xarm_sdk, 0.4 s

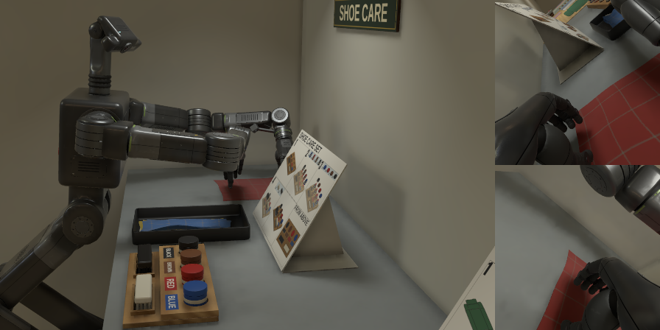R 424 186 44, 0 13 -99, -3 99 13, 55, tips 15 12 124, 21 82 125, 4 82 125, -13 82 122, -28 84 110. L 615 181 46, 0 -9 -100, -5 100 -9, 42, tips 15 -18 125, 21 -75 126, 4 -75 125, -13 -76 122, -28 -77 109. Base. Camera 244 -1722 602, 12 96 -25, 99 -13 0
right.set_servo_cartesian([424.0, 185.7, 43.5, 172.4, 0.1, -178.5])
right.set_gripper_position(488)
right.move_thumb(14.6, 11.7, 123.9)
right.move_index(20.9, 81.8, 125.2)
right.move_middle(3.8, 81.8, 124.9)
right.move_ring(-12.5, 82.0, 121.8)
right.move_little(-27.7, 84.4, 109.6)
left.set_servo_cartesian([614.7, 181.0, 45.7, -175.0, -0.2, -177.4])
left.set_gripper_position(368)
left.move_thumb(15.2, -18.4, 124.5)
left.move_index(21.0, -75.0, 125.6)
left.move_middle(4.1, -74.9, 125.2)
left.move_ring(-12.5, -75.8, 121.6)
left.move_little(-27.7, -77.4, 109.1)
base.move(0.0, 0.0, 0.0)

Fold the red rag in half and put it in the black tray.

right.set_servo_cartesian([424.8, 219.2, 47.0, 176.5, -0.1, -178.1])
right.set_gripper_position(486)
right.move_thumb(14.7, 12.2, 124.0)
right.move_index(20.8, 82.2, 125.2)
right.move_middle(3.9, 81.9, 124.9)
right.move_ring(-12.5, 82.2, 121.8)
right.move_little(-27.6, 83.8, 109.6)
left.set_servo_cartesian([615.2, 218.6, 51.5, -177.5, -0.1, -177.6])
left.set_gripper_position(366)
left.move_thumb(15.3, -18.3, 124.6)
left.move_index(21.0, -74.2, 125.6)
left.move_middle(4.1, -75.0, 125.2)
left.move_ring(-12.5, -75.8, 121.5)
left.move_little(-27.6, -77.6, 109.1)
